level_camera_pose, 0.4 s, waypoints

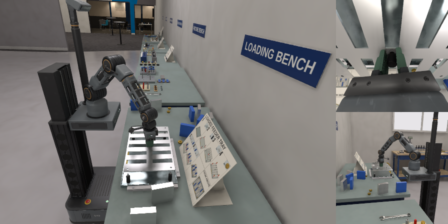R -79 668 851, 0 100 1, -28 -1 96, 21. Base. Camera 779, 2 47 88, 100 -4 0
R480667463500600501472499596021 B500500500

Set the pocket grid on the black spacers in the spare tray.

R480672463500600501474499596000 B499500500
